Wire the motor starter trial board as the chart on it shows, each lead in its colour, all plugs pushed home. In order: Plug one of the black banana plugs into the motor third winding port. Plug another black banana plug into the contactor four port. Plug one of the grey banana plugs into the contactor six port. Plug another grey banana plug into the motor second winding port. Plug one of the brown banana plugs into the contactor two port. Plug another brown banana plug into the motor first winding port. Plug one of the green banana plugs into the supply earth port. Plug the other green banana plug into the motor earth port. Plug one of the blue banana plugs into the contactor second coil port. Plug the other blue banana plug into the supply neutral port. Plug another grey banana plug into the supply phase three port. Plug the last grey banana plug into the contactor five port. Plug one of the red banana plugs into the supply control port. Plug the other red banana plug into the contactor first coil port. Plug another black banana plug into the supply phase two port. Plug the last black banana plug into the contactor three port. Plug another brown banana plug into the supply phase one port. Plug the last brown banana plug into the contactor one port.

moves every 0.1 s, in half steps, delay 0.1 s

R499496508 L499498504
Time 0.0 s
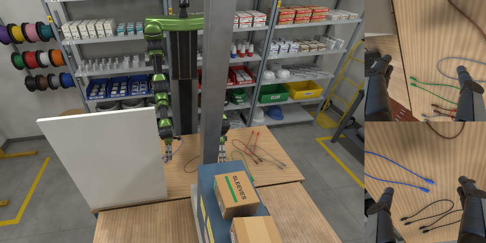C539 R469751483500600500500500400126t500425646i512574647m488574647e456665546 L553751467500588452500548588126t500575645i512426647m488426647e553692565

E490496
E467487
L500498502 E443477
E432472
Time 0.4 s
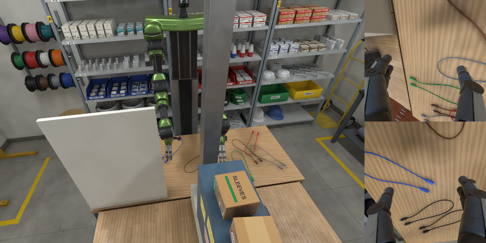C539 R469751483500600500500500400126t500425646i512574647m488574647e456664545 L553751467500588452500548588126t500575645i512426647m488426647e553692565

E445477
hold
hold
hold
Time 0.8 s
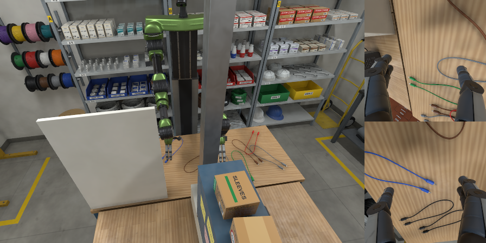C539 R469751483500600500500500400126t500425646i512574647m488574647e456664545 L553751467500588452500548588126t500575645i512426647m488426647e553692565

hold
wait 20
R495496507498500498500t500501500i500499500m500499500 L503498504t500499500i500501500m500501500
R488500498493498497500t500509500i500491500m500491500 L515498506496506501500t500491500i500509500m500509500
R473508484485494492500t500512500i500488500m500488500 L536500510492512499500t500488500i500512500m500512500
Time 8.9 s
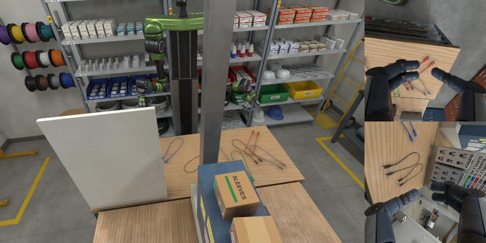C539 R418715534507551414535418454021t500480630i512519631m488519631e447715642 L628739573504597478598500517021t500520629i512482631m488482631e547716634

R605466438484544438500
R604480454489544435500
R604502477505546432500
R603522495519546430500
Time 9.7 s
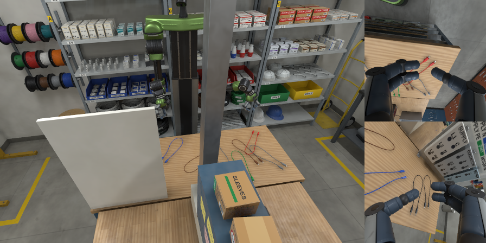C539 R454713521492555417444428458021t500480630i512519631m488519631e442716632 L628739573504597478598500517021t500520629i512482631m488482631e547716634

R613550520564546449500
R613550520570546456500
R615552519577544465500
R614552517583542472500
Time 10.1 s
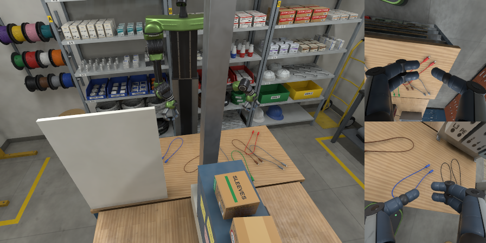C539 R473722524493582443416465459021t500481630i512519631m488519631e444716620 L628739573504597478598500517021t500520629i512482631m488482631e547716634

R610550516582540480500
R602546513579536487500
R581536511564528493500
R556524509546518496500
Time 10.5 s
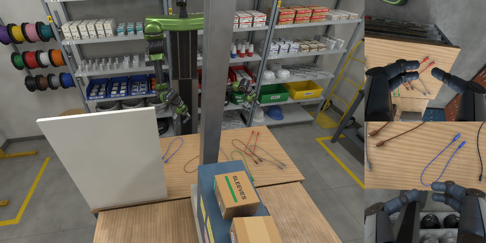C539 R490730527496598482405491470021t500481630i512519631m488519631e451712603 L628739573504597478598500517021t500520629i512482631m488482631e547716634

R532512507526510498500
hold
R503500504
hold
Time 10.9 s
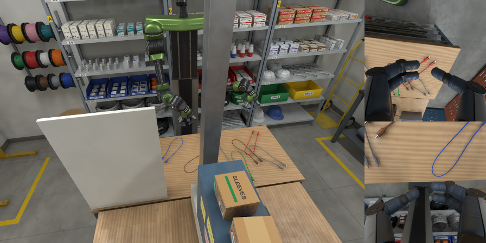C539 R499734529497600509402499479021t500481630i512519631m488519631e455709596 L628739573504598478598500517021t500520629i512482631m488482631e547716634

hold
hold
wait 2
R496500501
hold
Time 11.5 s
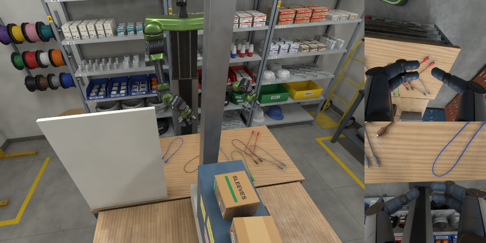C539 R499735529498600509402500479021t500481630i512519631m488519631e455709596 L628739573504597478598500517021t500520629i512482631m488482631e547716634

hold
hold
R498498502
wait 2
B500498500
B502493501
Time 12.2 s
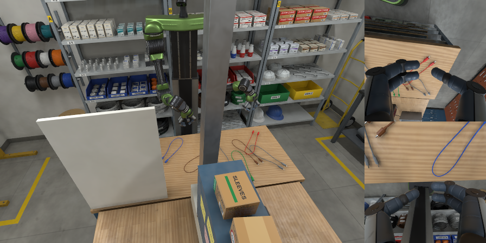C539 R499735529498600509402500479021t500481630i512519631m488519631e455709596 L628739573504597478598500517021t500520629i512482631m488482631e547716634

B503486502
B505478503
B507470504
B509463505
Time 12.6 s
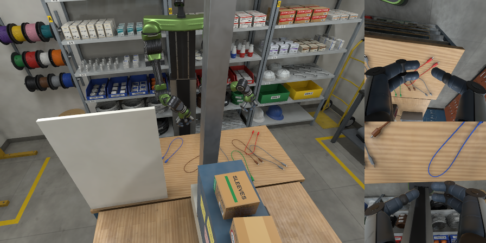C539 R495735528497600509402499479021t500480630i512519631m488519631e449710595 L624739573504597478598500518021t500520629i512482631m488482631e541716633

B510457506
B511451507
B512446508
B514442509
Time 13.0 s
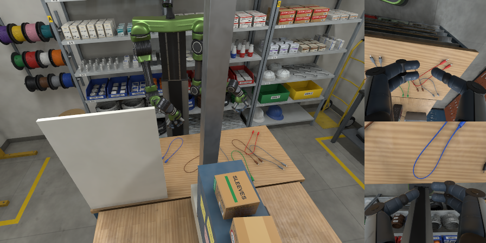C539 R476735523498600509403500477021t500481630i512519631m488519631e432710589 L603739570504598478598500520021t500520629i512482631m488482631e523716629

B515438509
B515435509
B516432510
B517431510
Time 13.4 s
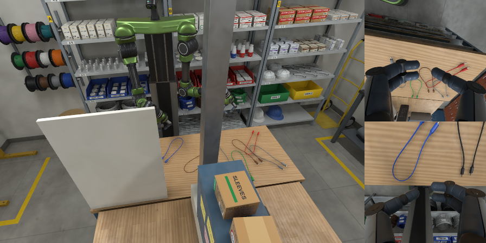C539 R455735516497600509403500475021t500481630i512519631m488519631e407709581 L582739567505597478597500522021t500520629i512482631m488482631e497716624

B516430510
B516430510
B516431510
B516434510
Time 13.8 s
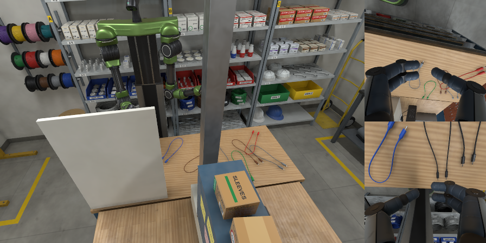C539 R429735508497600509404500472021t500481630i512519631m488519631e379709571 L554739562506597478597500525021t500520629i512482631m488482631e468716616

B515437509
B514440508
B513445508
B512450508
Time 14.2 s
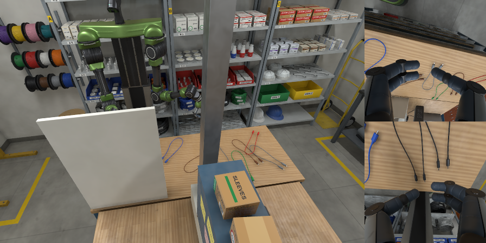C539 R402735498497600509405500469021t500481630i512519631m488519631e354709561 L526739556506597479596500528021t500520629i512482631m488482631e441716609

B510455506
B508461505
B507469505
B506476504
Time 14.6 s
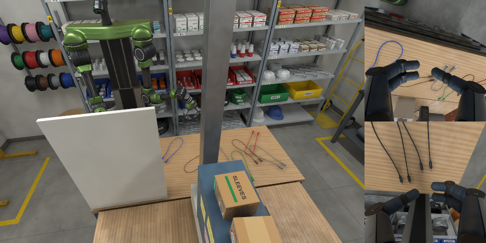C539 R386735492497600509406500467021t500481630i512519631m488519631e336710554 L508738552507597479595500530021t500520629i512482631m488482631e422716603

B504483502
B502490501
hold
hold
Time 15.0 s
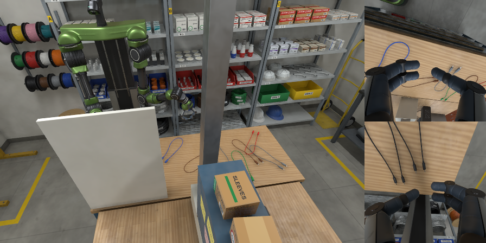C539 R381735490497600509406500466021t500481630i512519631m488519631e328710550 L503738551507597479595500531021t500520629i512482631m488482631e415716600

hold
hold
hold
hold
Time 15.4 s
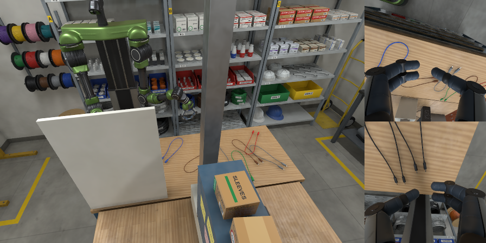C539 R382735490496600509406500466021t500481630i512519631m488519631e328710550 L504739551507597479595500531021t500520629i512482631m488482631e415716600

R496514500
R500530500500498500500
R502560498502498502500
R504582496502496502500
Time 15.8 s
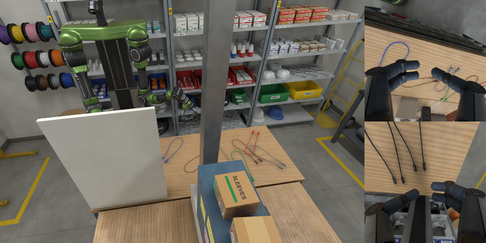C539 R382737490497600509406500466021t500481630i512519631m488519631e328710551 L503739551507597479595500531021t500520629i512482631m488482631e415716600

R502600494502496502500
R502602494502494502500
R502586496
R502562498500496502500
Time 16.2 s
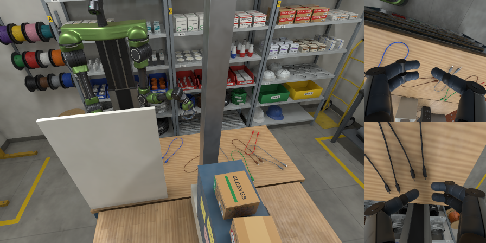C539 R383754489495599511407499463021t500481630i512519631m488519631e328710551 L503739551507597479595500531021t500520629i512482631m488482631e415716600

R500536500
hold
hold
hold
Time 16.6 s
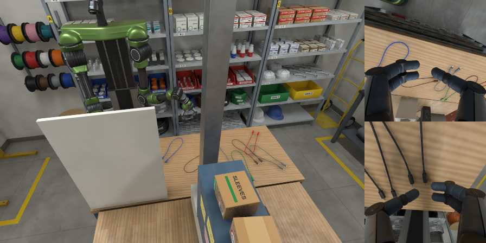C539 R383760488494599511407498462021t500481630i512519631m488519631e328710551 L503739551507597479595500531021t500520629i512482631m488482631e415716600

hold
R498514502
R498530502
R500554502500498498500
R500568502
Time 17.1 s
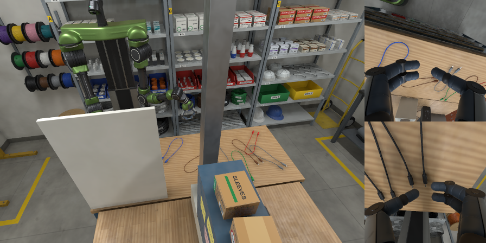C539 R383763488494599511407498462021t500481630i512519631m488519631e328710551 L503739551507597479595500531021t500520629i512482631m488482631e415716600

R500570502
R498560502
R498546502
R498534502498500500500
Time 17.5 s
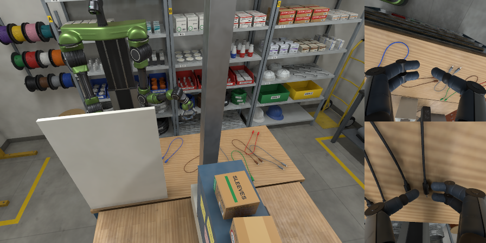C539 R383773488494599511408499461021t500481630i512519631m488519631e329710551 L503739551507597479595500531021t500520629i512482631m488482631e415716600

R498524502
R498516502
R498510502
hold
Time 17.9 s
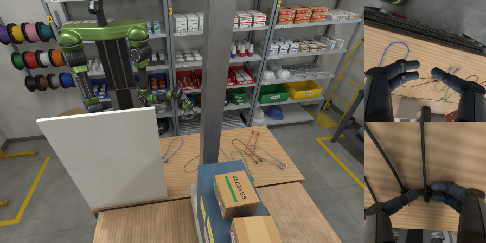C539 R383778488494599510408499461020t500481629i512519630m488519631e329709550 L503739551507597479595500531021t500520629i512482631m488482631e415716600

Rt500498501
Rt500498502
hold
Rt500497502
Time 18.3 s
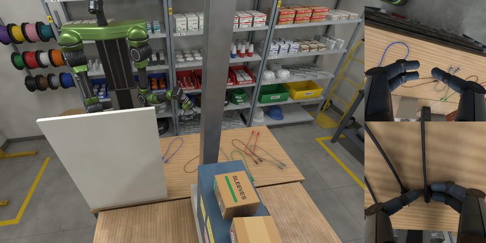C539 R383778488495599510408499461020t500482628i512518630m488519631e329709550 L503739551507597479595500531021t500520629i512482631m488482631e415716600

Rt500503502i500496501m500495500
R496510502
Ri500496501m500495500
Rt500504501i500495500m500495500
Rm500495500
